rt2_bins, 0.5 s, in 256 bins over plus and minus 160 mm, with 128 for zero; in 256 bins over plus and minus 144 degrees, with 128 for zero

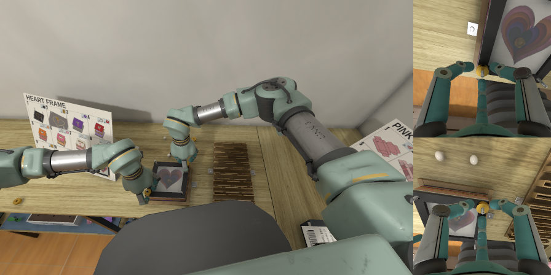R 477 8 71, 0 0 -100, -55 -84 0, 34, tips 0 -25 147, 22 13 146, -21 13 147. L 379 161 68, 0 0 -100, 49 -87 0, 34, tips 0 25 147, 22 -13 147, -22 -13 147. Base. Camera 103 -12 667, 63 -11 -77, -17 -98 0

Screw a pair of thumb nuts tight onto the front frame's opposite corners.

0 128 128 127 128 128 128 203 128 131 128 125 126 128 131 126 128 128 128 128 128 128 128 204 128 124 128 125 130 128 131 129 128 128 128 128
